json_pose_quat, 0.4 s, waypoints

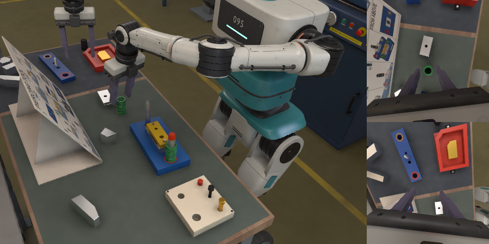R 519 -400 978, 0 0 -100, -94 34 0, 78. L 464 -170 918, 6 -20 -98, -96 -29 0, 54. Base. Camera 830 757 1634, -43 -64 -64, -85 52 7
{"right": {"position": [0.519, -0.400, 0.978], "rotation": [0.002, -0.575, 0.818, 0.000], "gripper": 0.078}, "left": {"position": [0.464, -0.170, 0.918], "rotation": [0.062, 0.800, -0.591, 0.085], "gripper": 0.054}, "base": [0.000, 0.000, 0.000]}

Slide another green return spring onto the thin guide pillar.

{"right": {"rotation": [0.004, -0.576, 0.818, 0.001]}, "left": {"position": [0.464, -0.170, 0.893], "rotation": [0.061, 0.798, -0.593, 0.084]}, "base": [-0.001, 0.000, 0.000]}
